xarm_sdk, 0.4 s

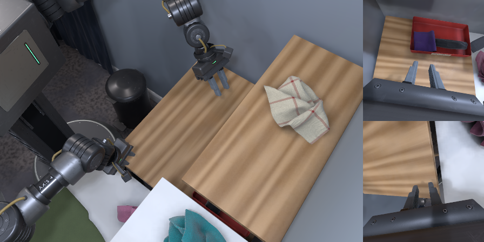R 505 -31 873, 7 36 -93, -19 -91 -37, 26. L 711 278 1016, 55 -19 -81, -33 -94 0, 29. Base. Camera 858 -269 1842, -23 41 -88, 90 44 -3
right.set_servo_cartesian([504.6, -31.5, 872.5, -158.5, 0.2, -11.5])
right.set_gripper_position(201)
left.set_servo_cartesian([710.7, 278.2, 1016.3, -180.0, -35.8, -19.1])
left.set_gripper_position(222)
base.move(0.0, 0.0, 0.0)

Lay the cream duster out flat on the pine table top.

right.set_servo_cartesian([503.9, -32.2, 918.4, -158.5, 0.1, -11.4])
left.set_servo_cartesian([710.1, 277.6, 1063.1, -180.0, -35.8, -19.1])
